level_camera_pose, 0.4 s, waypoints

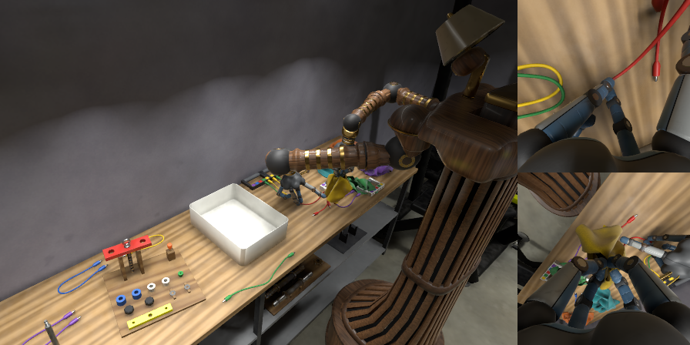R 466 938 1477, 0 100 0, -70 0 72, 7, tips 0 -4 177, 12 7 179, 2 23 173, -12 9 179. L 269 1148 1510, 29 95 -7, 92 -30 -23, 164, tips 0 149 154, 5 20 180, 0 -34 132, -10 5 183. Base. Camera 1170, 3 54 84, 100 -5 0
R617734619500600500430500572007t500500500i500500500m500500500r500500500 L567787627529595493592470477164t500500500i500500500m500500500r500500500 B500500500

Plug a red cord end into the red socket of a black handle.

R615734619499600500431500572001t500527478i457493463m498474483r544491464 L567789627529596493593470477163t500499501i494482499r506497497
